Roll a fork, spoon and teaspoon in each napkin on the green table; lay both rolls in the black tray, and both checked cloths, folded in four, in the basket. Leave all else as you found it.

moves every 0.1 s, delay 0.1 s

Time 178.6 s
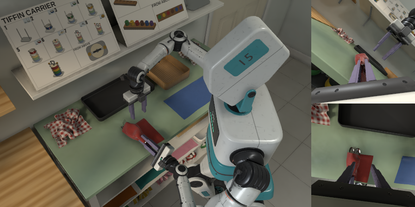C548 R484764471500600500576500565061e532692529 L488779446432502573546423545014e546766323

hold
hold
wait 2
L500500500498501503500
L500500500496501506500
L500501500493501509500e495495500
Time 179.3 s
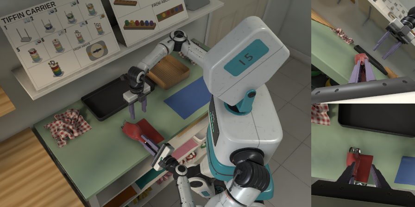C548 R484764471500600500576500565061e532692529 L488779446433502574548426546014e546765323

L500501501491501511500
L500501501490501512500
L500501500490501513500
L500501500489502513500
L500502500489502513500
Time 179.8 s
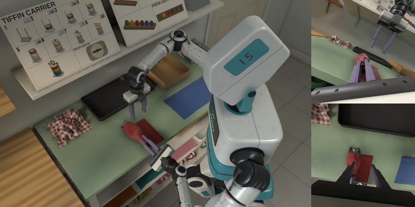C548 R484764471500600500576500565061e532692529 L488780446434500575564447556014e544763323

L500502500489501513500
L501502500489500513500e494496501
L500502500489500513500
L500502501489500513500
L500502501490500512500
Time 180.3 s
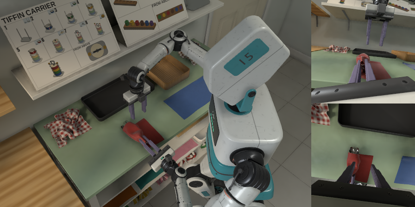C548 R484764471500600500576500565061e532692529 L488781446435500576574477563014e541761323

L500502500490500511500
L500502500492500509500
L500502500495500506500
L500501500497500503500
hold
